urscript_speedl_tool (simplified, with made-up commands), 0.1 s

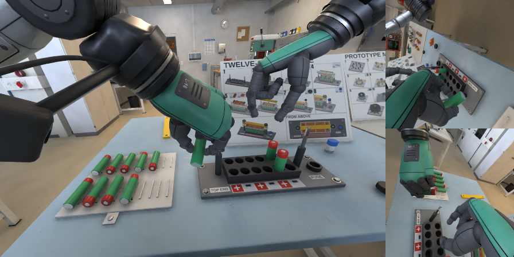R 139 96 254, -12 99 -12, -88 -5 47, 15, tips 15 26 125, 15 68 126, 6 44 71, -10 39 65, -22 39 59. L 5 139 204, -5 86 51, -98 -16 16, 7, tips 15 -31 124, 16 -60 125, 7 -45 63, -10 -42 56, -22 -41 51. Base. Head 9 4. Camera 269, -2 43 90, 100 6 0

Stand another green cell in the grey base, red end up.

right: speedl(in_tool([0.039, 0.060, -0.040, -0.02, 0.53, -0.33]), a=5)
right: rq_move(212)
right: set_thumb([0.000, 0.000, 0.000])
right: set_index([0.000, 0.000, 0.000])
right: set_middle([-0.005, 0.001, 0.010])
right: set_ring([0.000, 0.000, 0.000])
right: set_little([0.000, 0.000, 0.000])
left: speedl(in_tool([-0.063, -0.120, -0.084, 0.00, -0.54, 0.25]), a=5)
left: rq_move(255)
left: set_thumb([0.000, 0.000, 0.000])
left: set_index([0.000, 0.000, 0.000])
left: set_middle([0.000, 0.000, 0.000])
left: set_ring([0.000, 0.000, 0.000])
left: set_little([0.000, 0.000, 0.000])
set_base([0.000, 0.000, 0.00])
set_head([0.00, 0.00])
